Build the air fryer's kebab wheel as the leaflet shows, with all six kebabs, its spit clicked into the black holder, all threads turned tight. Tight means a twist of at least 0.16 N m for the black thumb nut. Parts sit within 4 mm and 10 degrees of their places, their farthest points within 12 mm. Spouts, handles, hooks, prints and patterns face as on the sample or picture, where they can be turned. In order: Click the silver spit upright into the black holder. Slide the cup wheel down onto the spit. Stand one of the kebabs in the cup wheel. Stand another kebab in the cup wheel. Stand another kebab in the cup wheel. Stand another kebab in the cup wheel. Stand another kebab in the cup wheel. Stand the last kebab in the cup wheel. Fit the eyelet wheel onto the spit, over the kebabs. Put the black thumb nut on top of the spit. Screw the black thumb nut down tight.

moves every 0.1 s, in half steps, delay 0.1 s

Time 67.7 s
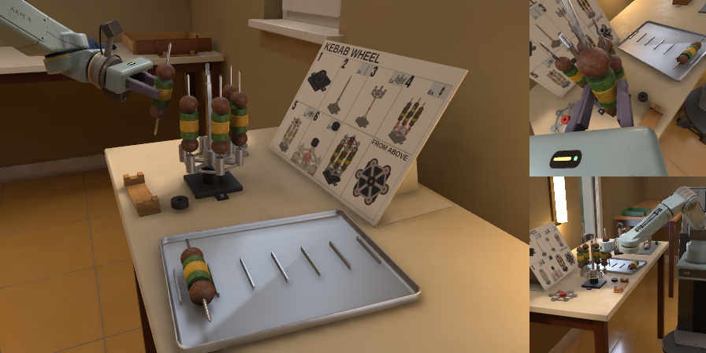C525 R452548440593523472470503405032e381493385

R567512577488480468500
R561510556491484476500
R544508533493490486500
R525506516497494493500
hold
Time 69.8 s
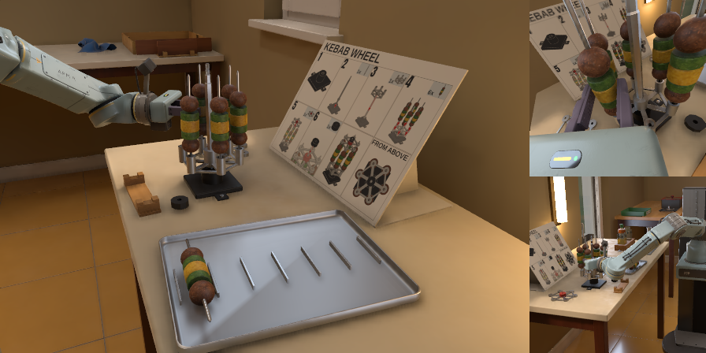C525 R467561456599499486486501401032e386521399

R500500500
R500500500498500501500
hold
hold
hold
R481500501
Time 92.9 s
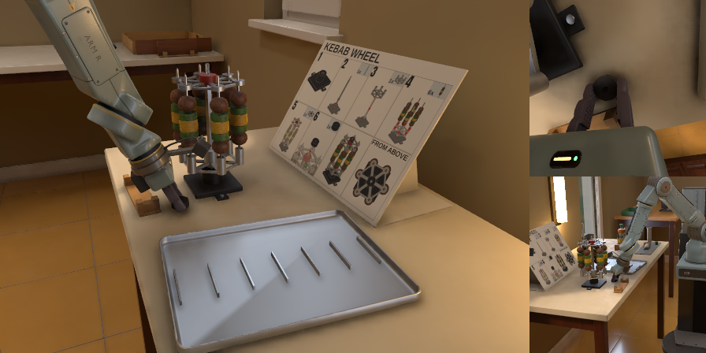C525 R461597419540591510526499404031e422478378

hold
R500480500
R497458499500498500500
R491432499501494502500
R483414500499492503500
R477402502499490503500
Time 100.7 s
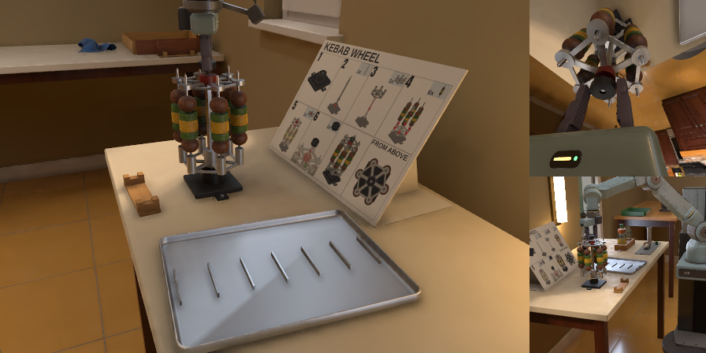C525 R473538443500600500507500400041e444474366

R489502504501582502500e487498505
R487500505500600500500e481498507
R488500507500604500500
R489500511500604500500
R492500512500606500500
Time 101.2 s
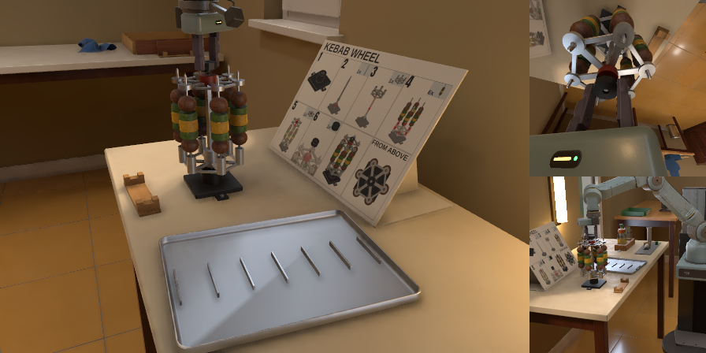C525 R470538444500600500439500420031e440474369

R492500514500608500500
R495500515501610502500
R499500515501610502500
R501500515501610502500
R503500514501608502500
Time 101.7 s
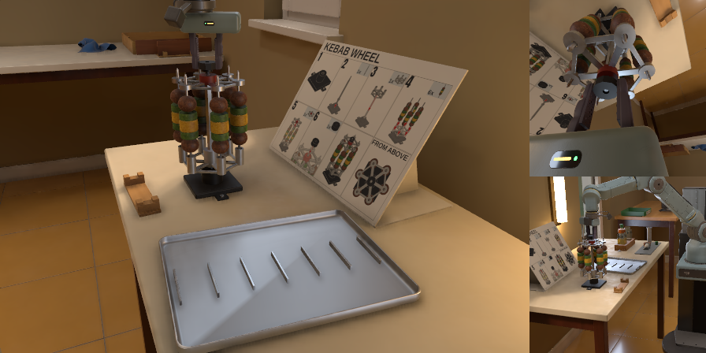C525 R469539448501600500401501511031e434477374

R507500514501608502500
R509500512501606504500
R510500509501608504500
R511500507501608504500
R515500505503610503500
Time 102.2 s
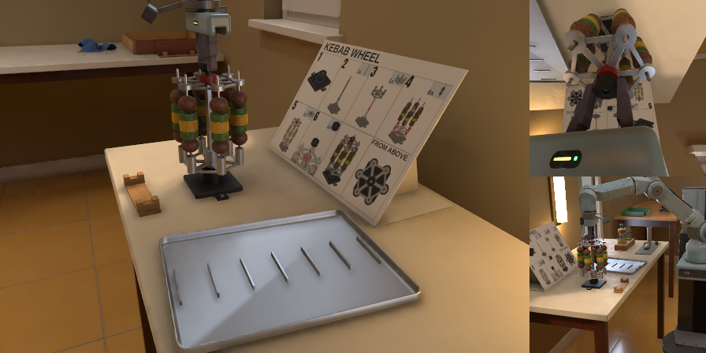C525 R471539451501600499457501590031e430482379

R513500501503610503500
R513500500503606503500
R512500498503606501500
R512500493503610501500
R510500492503608501500
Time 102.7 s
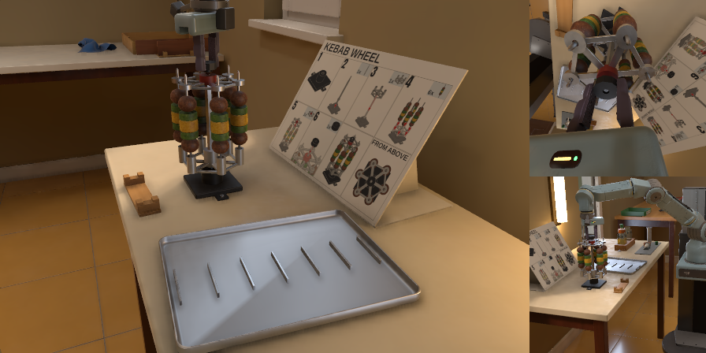C525 R474539450501600499556501583031e428486383

R507500491503608501500
R504500488503608501500
R502500489503610501500
R500500487503608501500
R496500489503608501500
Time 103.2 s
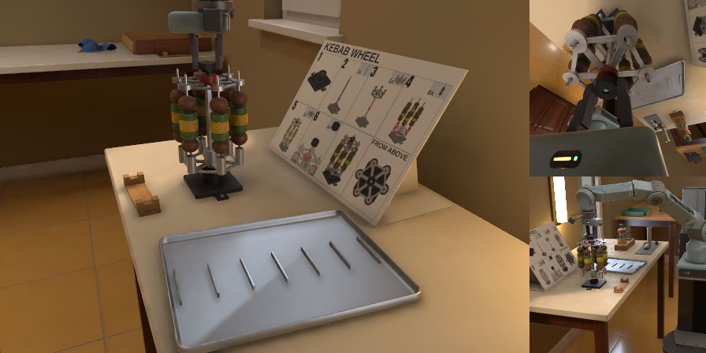C525 R476539447500600499600500495030e422487385

R494500489503608501500
R492500490503610501500
R489500493503606503500
R488500496503608503500
R491500499503574501500
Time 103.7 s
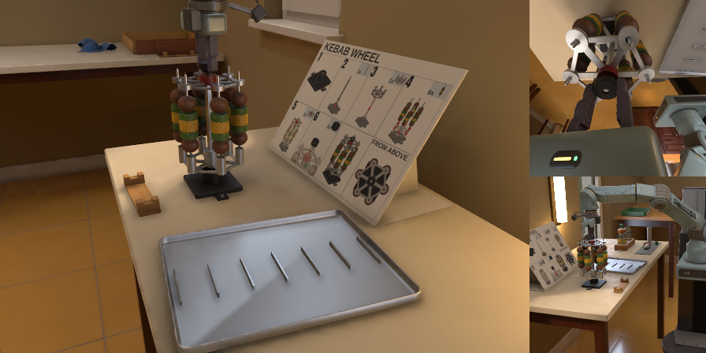C525 R474539444501600499548499412030e413491389

R496500501503528501500
hold
R501500502503500501500
R501500502503500501510
R502500499e497504503
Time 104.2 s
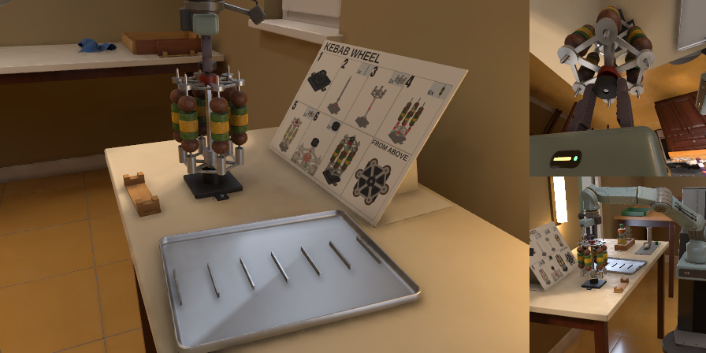C525 R473539443501600499517499401030e411494390

R502500495503496501500e495504504
R507500497502460499500e509490497
R515500501500416500500e527478486
R519500506500394500500
R515500512501386497500
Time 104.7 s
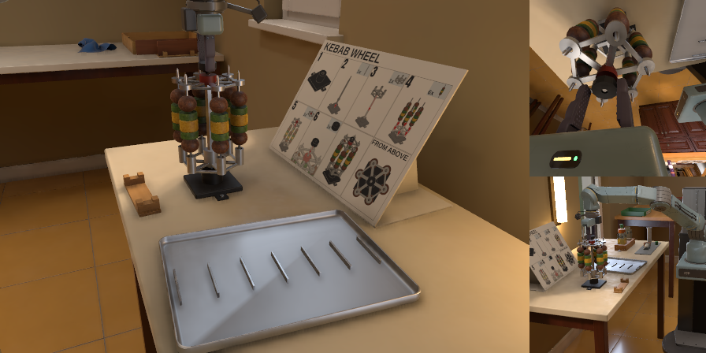C525 R474539443500600500545500411041e413492390

R510500515501388497500
R509500518499388498500
R507500519499388498500
R498500518500386500500
R494500517500386500500
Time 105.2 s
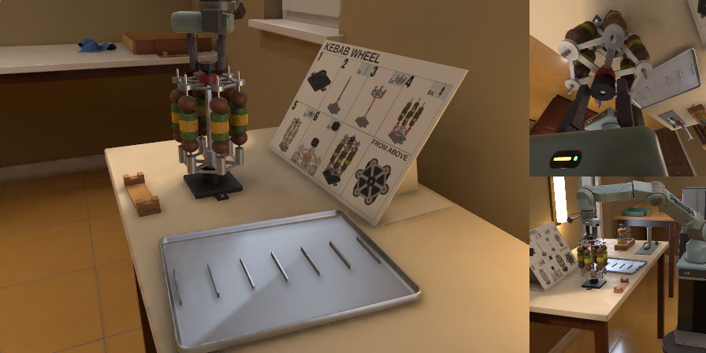C525 R477539447500600500600500497041e423488386

R494500517501388497500
R488498515501390497500
R485500512499388498500
R484500508499388498500
R482500504500388500500
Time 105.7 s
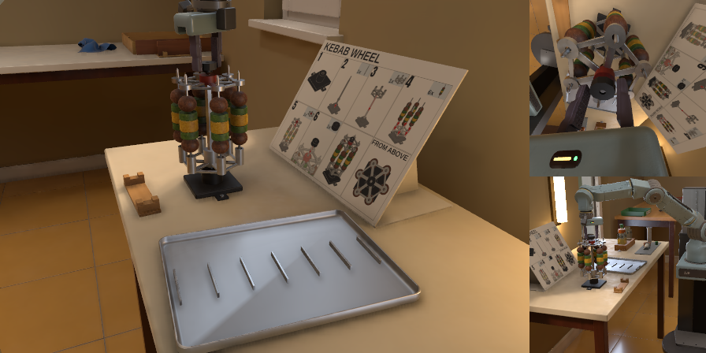C525 R475539452500600500549500587041e429486383

R481500501500390500500
R482502496499390498500
R480500492499390498500
R483500489499386498500
R489500487499386498500
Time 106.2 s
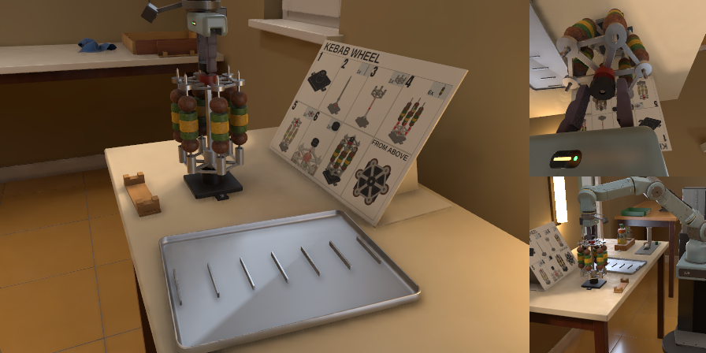C525 R470539452500600500448500586041e431481379

R490500485500390500500
R493500481500390500500
R497500480502388499500
R501498480502388499500
R506500483499390498500
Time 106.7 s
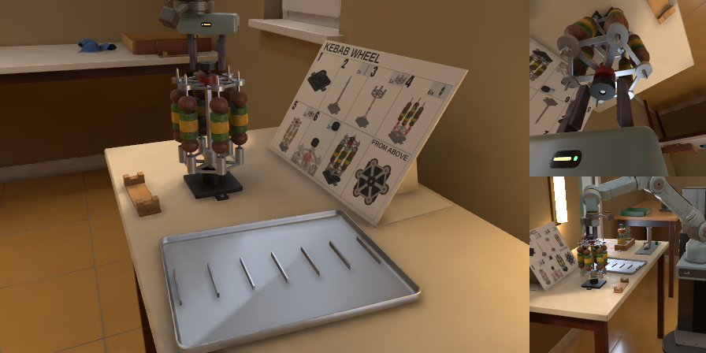C525 R467539447500600500400500496041e435475373

R509500484499392498500
R510500486500392500500
R513500489500394500500
R517500494502396499500
R518500496502398499500
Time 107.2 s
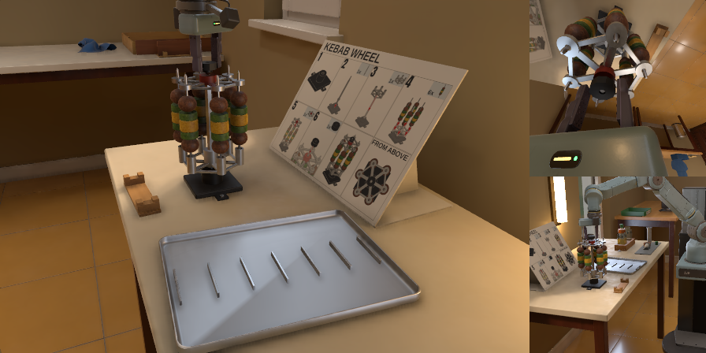C525 R470539443500600500452500412041e441473367

R518500497499398498500
R513502501499412498500
R507502506500450500500
R498500507500496500460
R493500505500550500500
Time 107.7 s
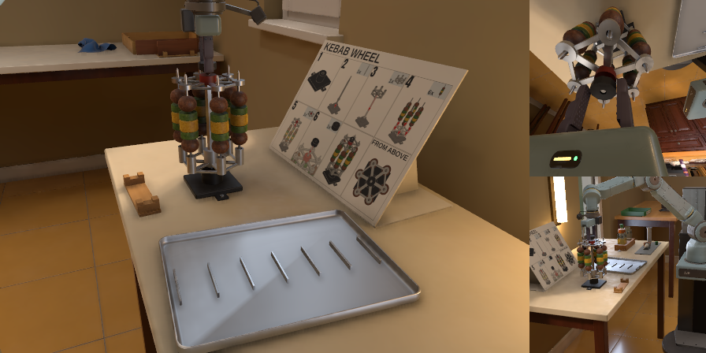C525 R474539443500600500530500404041e447475366

R487498500501588502500
R484498502501602502500
R485498506500602500500
R486498507501604502500
R488498509501606502500
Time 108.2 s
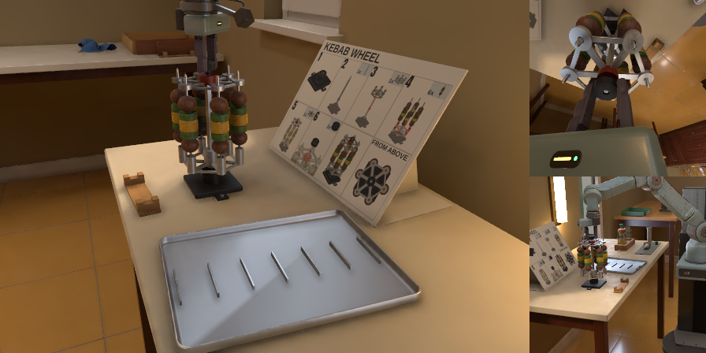C525 R471539444501600500457500410031e442474368

R490498512501608502500
R492498514501606502500
R495498515501610502500
R497498516501612502500
R502498516501612502500
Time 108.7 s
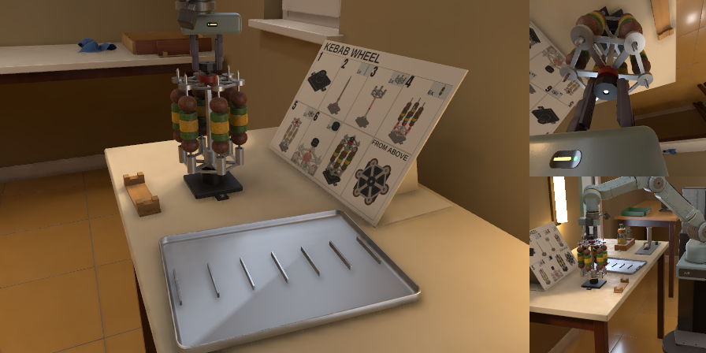C525 R469539447501600499401501489030e435476373

R504498516503614501500
R507498514503610501500
R511498513503612503500
R512498510503614503500
R514498508503612501500
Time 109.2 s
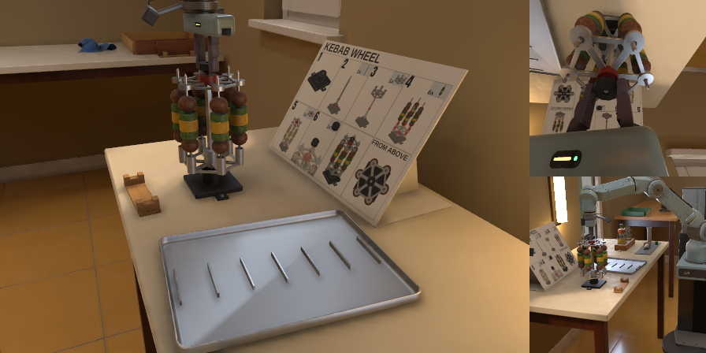C525 R470539450501600499442501582031e431481379

R515498505503612501500
R515498501503612503500
R514498497503612501500
R513498495503610501500
R512498491503612501500
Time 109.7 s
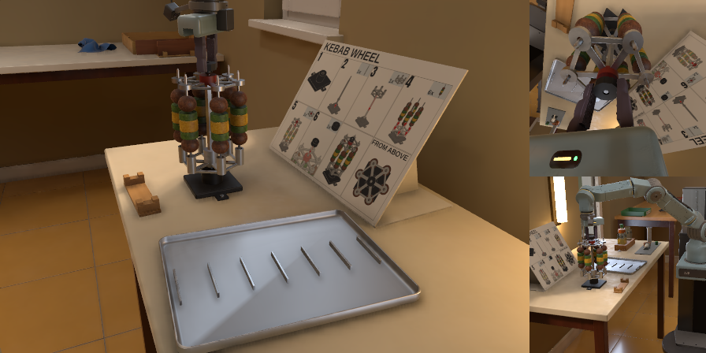C525 R474539451501600499544501590031e428485383

R511498489503614501500
R507498489503614501500
R504498488503614501500
R501498487503612501500
R497498486503614501500
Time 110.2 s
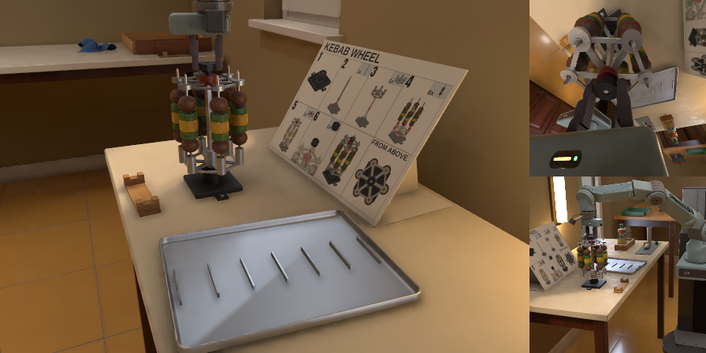C525 R476539448501600499600500505030e423487386

R493498488503614501500e464518518
R491498488503614503500
R488498492503614503500
R487498494503612503500
R489498498503584501500
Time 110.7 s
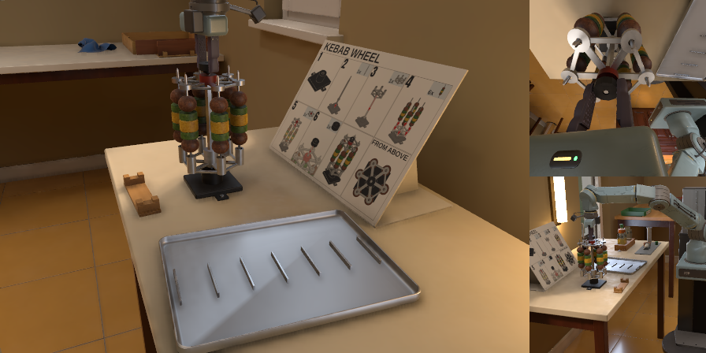C525 R474539444501600499553499415030e413492390

R496498500503538501500
hold
hold
R501498497503498501510
R502498495503490501500e498500501
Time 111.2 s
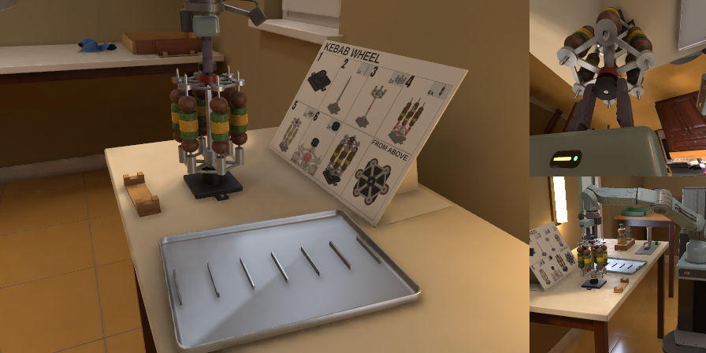C525 R473539443501600499516499401030e410495391

R509500497503452501500
R515502505500410500500
R518500508499390498500
R513500512501386497500
R510500515502388499500
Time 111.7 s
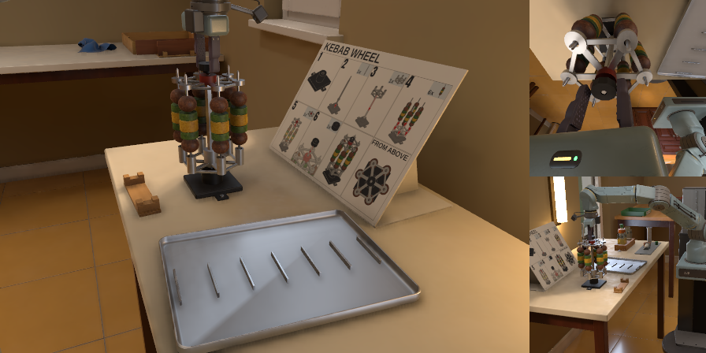C525 R476539444500600499567499426041e415491389

R509498518500388500500
R505500519499388498500
R498500518499388498500
R494500517499388498500
R492500518500386500500
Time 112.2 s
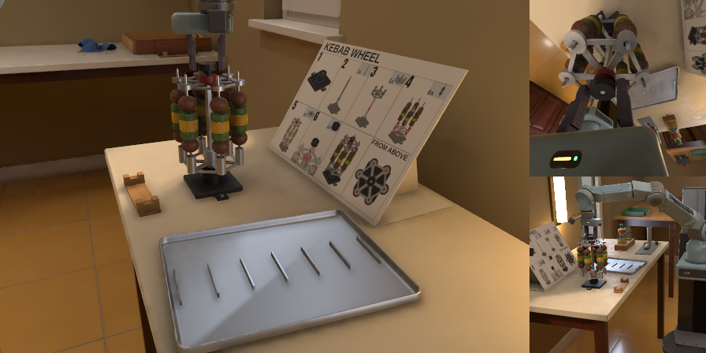C525 R477539449500600500597500523041e424488386

R488498513500388500500
R485498510501388497500
R482500509501386497500
R482502504500390500500
R481500501500390500500
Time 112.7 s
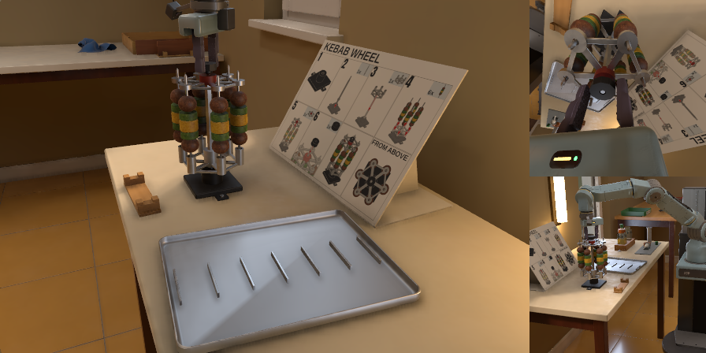C525 R473539452500600500526500597041e429485383

R479500495499388498500
R482500492499386498500
R485500488499386498500
R488500485501386497500
R489500483502388499500
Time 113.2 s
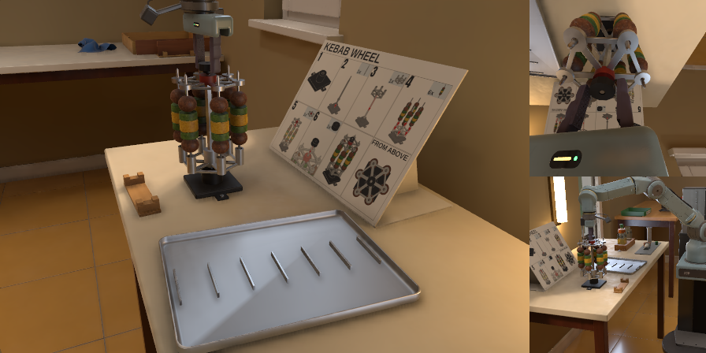C525 R469539451500600500428500569041e431480378

R496500482500390500500
R499500481499388498500
R502500482499390498500
R504500483499392498500
R509500484500392500500
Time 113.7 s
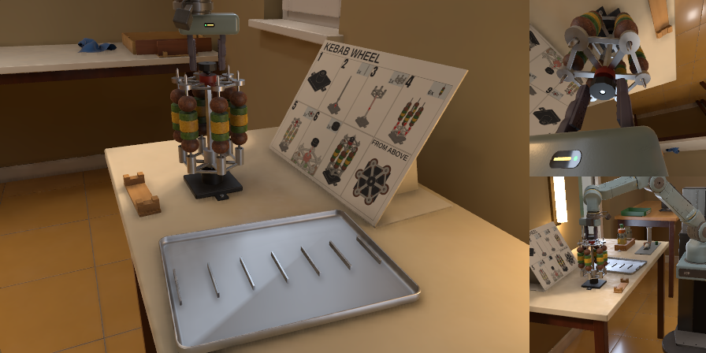C525 R468539446500600500404500471041e436475371

R512500485500394500500
R515500490500394500500
R517500494502396499500
R518500496502396499500
R516500498499400498500
